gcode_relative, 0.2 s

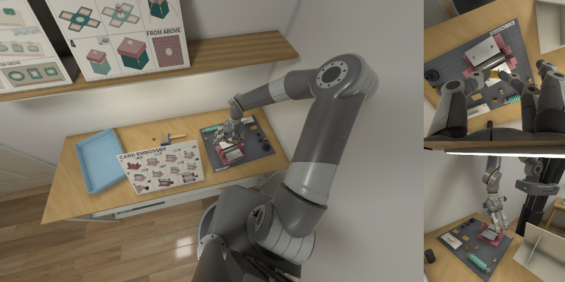R 467 230 172, -14 -1 -99, -20 98 2, 17, tips 0 -22 175, 30 95 176, 0 18 177, -30 95 176. Base. Head 20 61. Camera 2 180 977, 46 17 -87, 35 -94 0

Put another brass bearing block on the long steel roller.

G91 G1 X-25.6 Y21.1 Z-8.7 A0.0 B0.0 C17.7 S2.5
